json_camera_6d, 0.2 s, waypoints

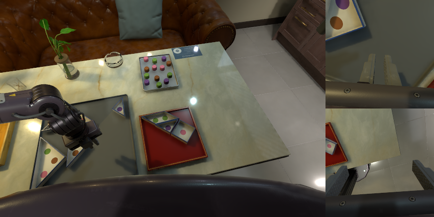R 427 -186 358, 0 51 86, 100 -2 1, 110. L -276 141 626, 1 51 86, 83 -48 28, 14. Base. Camera 695, 0 -52 -86
{"right": {"position": [0.427, -0.186, 0.358], "rotation": [-0.026, -0.859, 0.511, 1.000, -0.023, 0.012], "gripper": 0.110}, "left": {"position": [-0.276, 0.141, 0.626], "rotation": [-0.551, -0.715, 0.431, 0.835, -0.476, 0.278], "gripper": 0.014}, "base": [0.000, 0.000, 0.000]}

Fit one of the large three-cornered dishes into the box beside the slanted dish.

{"right": {"position": [0.427, -0.186, 0.358], "rotation": [-0.026, -0.859, 0.511, 1.000, -0.023, 0.012], "gripper": 0.110}, "left": {"position": [-0.340, 0.155, 0.618], "rotation": [-0.461, -0.762, 0.455, 0.888, -0.394, 0.238], "gripper": 0.014}, "base": [0.000, 0.000, 0.000]}
